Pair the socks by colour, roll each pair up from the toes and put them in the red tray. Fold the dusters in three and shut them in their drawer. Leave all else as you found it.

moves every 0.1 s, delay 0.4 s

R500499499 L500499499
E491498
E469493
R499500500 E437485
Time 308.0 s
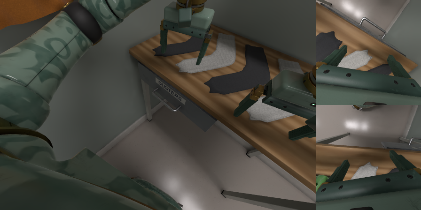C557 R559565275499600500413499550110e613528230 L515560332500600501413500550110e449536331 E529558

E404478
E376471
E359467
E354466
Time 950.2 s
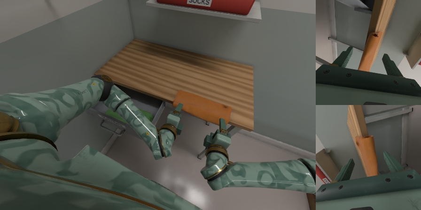C554 R564622304543531585486595472080e601569246 L522622325542531585513405528081e447577320 E526554

hold
hold
hold
R505501506500501500496 L501498501500501500486
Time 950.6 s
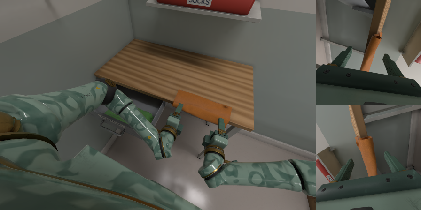C554 R566624307543524587489597478083e599571247 L523625328543524587511403522084e449578319 E526554

R508502514500501500492e500498501 L502496504501501499476
R510502521e500495503 L504495508
R511502522e500494504 L505496511500500500494
R511501522 L506497512
R509501519500499500492 L506500512e507490505
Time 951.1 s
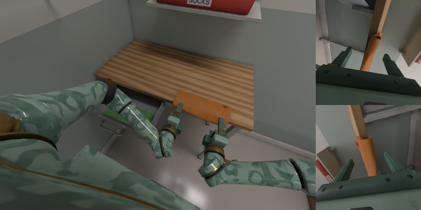C554 R567625309544524587489597478075e599570247 L524624329543524587511403522064e449577320 E526554

R505498511 L506500512
R501497503500500500492 L505499510500500500492
R498496495 L503498505
R495496490500500500488 L501497502500500500494
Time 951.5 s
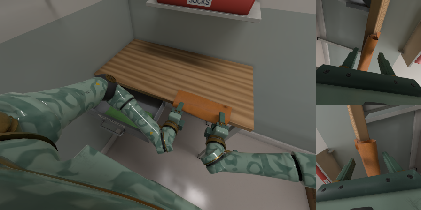C554 R572626318544524586489597479067e599568250 L526623334543524587511403521054e451573321 E526554

R494496488 L500497500
R495494488500500500488 L499496499500500500492
R495493490 L499496498
R496493492500500500488 L499497498500500500490
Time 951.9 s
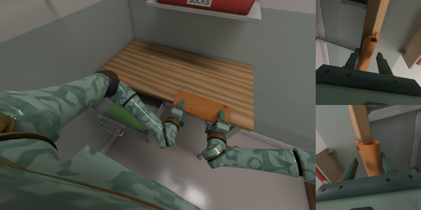C554 R572625319544524587489597479048e600567249 L528623337543524587511403521040e452571322 E526554

R497496495
R498499496501500500490 L499501499500500500491
R499502497 L499503498
R500503498 L499503498
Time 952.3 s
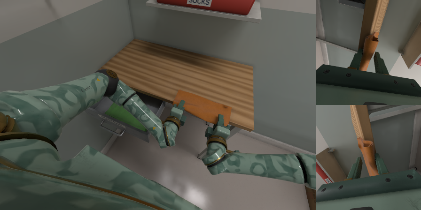C554 R570622315544525587489597478024e601568247 L528621337544524587511403521022e452571323 E526554

hold
hold
hold
R499500500499500500496 L500500499500500500496
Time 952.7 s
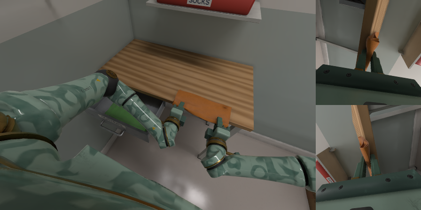C554 R569622313544524587489597479013e601570246 L527622336543524587511403521014e452572322 E526554

R498501500
R498501499500500500497 L500501500500500500497
R499501499e498499503 L500501500
R500501499500500500497 L500500499500500500497
hold
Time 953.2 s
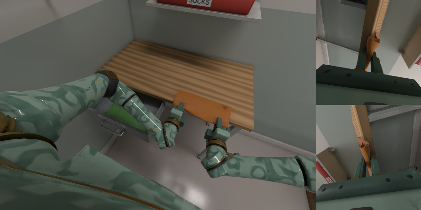C554 R569623313544525587489597478009e601570246 L527622336543524587511403522011e452572322 E526554

hold
hold
hold
R500500500500500500505
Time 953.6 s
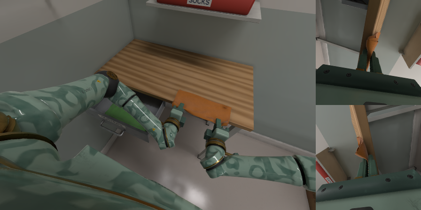C554 R569624313544524587489597478003e600569247 L527623336543524587511403522010e452572322 E526554

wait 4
R500493500499502500500 L500496500498502501500
R500487500497504501505 L500491500495504502500
R501482501493503503500 L499485500493503504500
R501479501491500504500 L499481500491500505500e496477510
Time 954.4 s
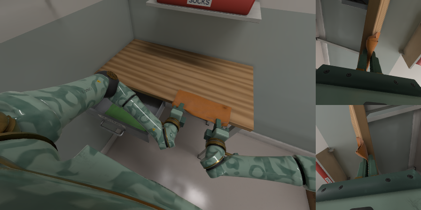C554 R569624313544525587489597478004e600569247 L527623336543524587511403522010e452572322 E526554

R502478502489498505500 L500478500489498506500e497475510
R503479503487498506500 L501478500487498506500e497476509
R503479504486498506500 L500479501487498507500e497476508
R502480504486499506500 L500480501487498507500
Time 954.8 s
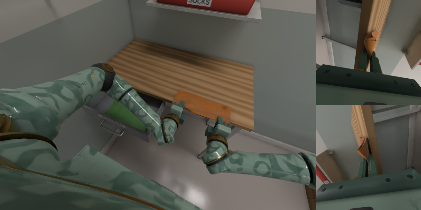C554 R569617313545534583484594470004e603564247 L527617336545534583516406530010e450564326 E526554

R501480502486499506500 L500480500487499507500
R501480500486500506500 L500480500487499507500
R501480499486500506500e505468499 L500479499486499506500
R500480499486501507500 L499480498486500506500
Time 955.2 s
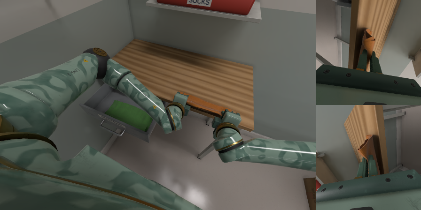C554 R570608315538553576477585453004e608551247 L527609337538553575524416548010e448554329 E526554

R500480498486501506500 L499480498486500507500
R499481497486500506500 L499481498487500507500
R499483497486500506500 L499483497487500507500
R499484496487501506500 L498484496487500506497
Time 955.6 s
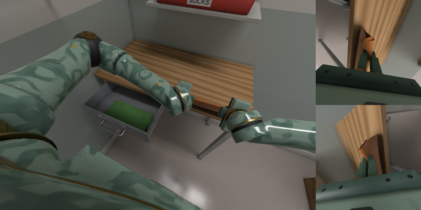C554 R570600315532570564469571437004e611538247 L527600336532571563531429563010e447544331 E526554

R498487496488501506500 L498486496487500505500
R498489496489500505500 L497488496489500505500
R499492496491500504500 L498492496492500504500
R499494497494500503500 L499494497495500503500
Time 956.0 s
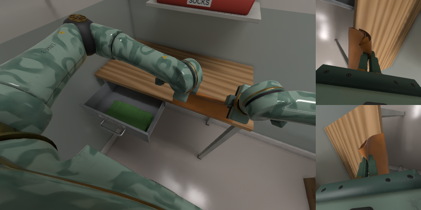C554 R569593314525584549463554425004e611529246 L527593335524584548538446575004e446536332 E526554

R499496498 L499497498497500502505
hold
R500500499
hold
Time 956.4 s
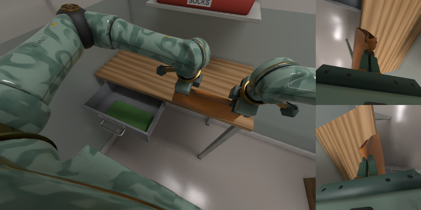C554 R568589312519591538460542419004e611525246 L526589334519591537541458581004e446532332 E526554

hold
hold
hold
hold
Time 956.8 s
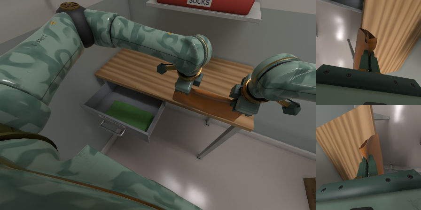C554 R568589312518591537460541418004e611525246 L526589333518591536541460582004e447531332 E526554

hold
B500499503
B502498511
B504496524
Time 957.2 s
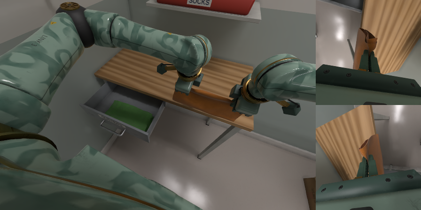C554 R568589312518591537460541418004e611525246 L526589333518591536541460582004e447532332 E526554

R500500500499500500500 B506494537
B507491548
B509489558
B511488567
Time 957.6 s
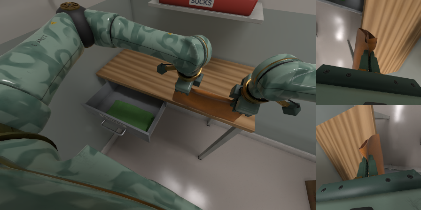C554 R568589312518591537460541418004e611525246 L526589333518591536541459582004e447532332 E526554

B512488573
B512487577
L499499500 B513486579
B513486579
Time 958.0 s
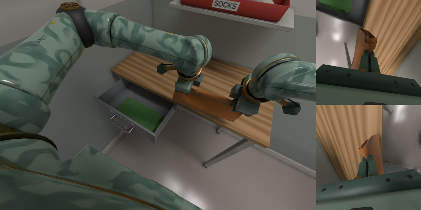C554 R568589312518591537460541418004e611525246 L526589333518591536541459582004e446532332 E526554

B512487576
B511488570
B510489563
B509490554
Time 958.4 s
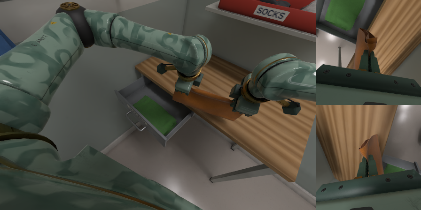C554 R568589312518591536460541418004e610525246 L526589334518591536541460582004e446532332 E526554

B507492544
B505494531
R499499499 B503497518
hold
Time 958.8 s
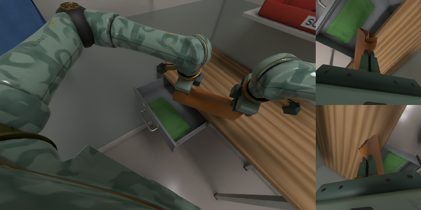C554 R568589312518591536460541418004e611525246 L526589333518591536541460582004e447532332 E526554

hold
hold
hold
hold
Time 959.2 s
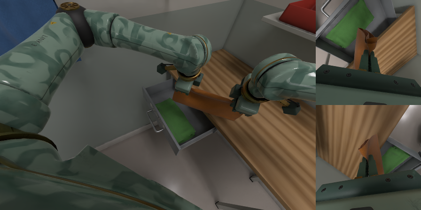C554 R568589312518591536460541418004e611525246 L526589333518591536541460582004e447532332 E526554

hold
hold
R497500500499502500500 L499499503500502500500
R494500501499505501500 L497499507499504500500
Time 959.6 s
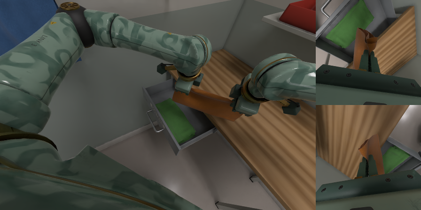C554 R568589312518591536460541418004e611525246 L526589333518591536541460582004e447531332 E526554

R492500503499507501500 L495500511499506501500
R490500504499508500500 L495500514499508501500
R487501504498509500500 L495501517498509501500
R485501505498510501500 L495502520498510501500
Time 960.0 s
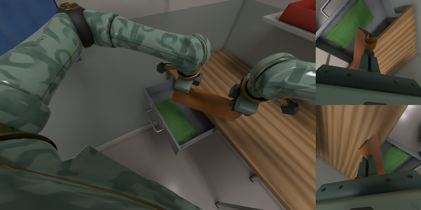C554 R567589312519592535457540419004e609524247 L526589335519592535544460581004e445532332 E526554

R483503505498512502500 L495503522497512501500
R483504505497513503500 L495504523497513502500
R482506506497513503500 L496505523497513503500
R483506506497513503500 L498507521497513503500
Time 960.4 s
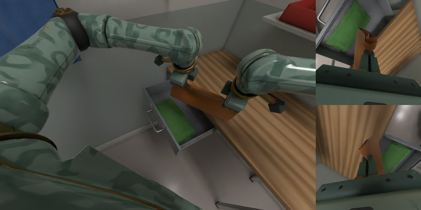C554 R562590315522593530446537425004e603522254 L524590342521593530555463575004e440535332 E526554

R484508505497512503500 L500508519498513503500
R486509504497512504500 L501509518498512503500
R487513503497512505500 L502512517497512504500
R487517504497513505500 L504517516497513505500
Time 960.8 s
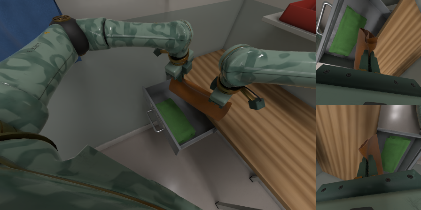C554 R554592317523595521431531435004e595522261 L522592352522595521569470565004e438539332 E526554

R488523504497512505500 L504522515498512505500
R489526503497510505500 L504526513498511505500
R493528502498507505500 L504528509498507505500
R497529501498504505500 L503529505498504504500
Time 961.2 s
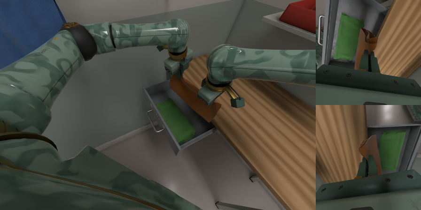C554 R549598320520597513418524448004e588525266 L524598359520597512582477552004e443543332 E526554

R499530500498502504500 L502530502499502504500
R500531500499500504500 L501530501499501503500
R500532500499500503500 L500531500499500503500
R500532499499500503500 L499531499499500503500
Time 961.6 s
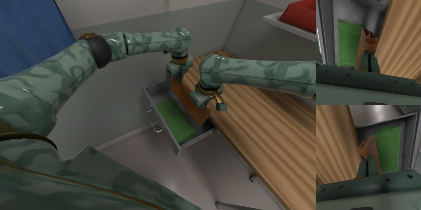C554 R546610321514599506411515456004e585533269 L525610363514599506589485543004e452549330 E526554

R496529497499499503500 L495529497499500503500
R491526494499499504500 L490526495499500503500
R483523491499500504500 L483523492499500504500
R479521489498500504500 L479521490498500504500
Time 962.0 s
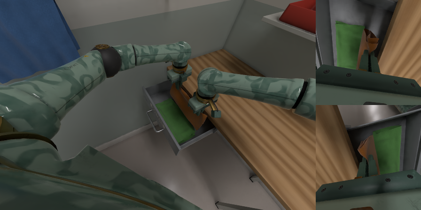C554 R546623321510599504410510457004e584544269 L525623364509600504590490543004e458556327 E526554

R478520488498500504500 L477520489498500504500e486505501
R479519488498500504500 L478519489498500504500
R480518489499500504500 L481517489498500504500
R482516491499500504500 L483515491498500504500
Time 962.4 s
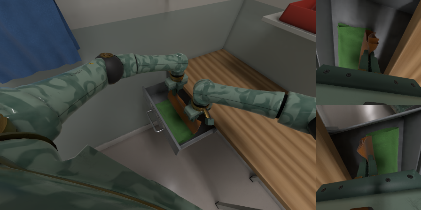C554 R540634318504600502410504456004e582551269 L519634361504600502590496543004e456561326 E526554

R485513492499500503500 L485513493499500503500
R488510493499500502500 L487510494499500502500
R491508494499500502500 L490508495499500502500
R494505496499500502500 L493505496
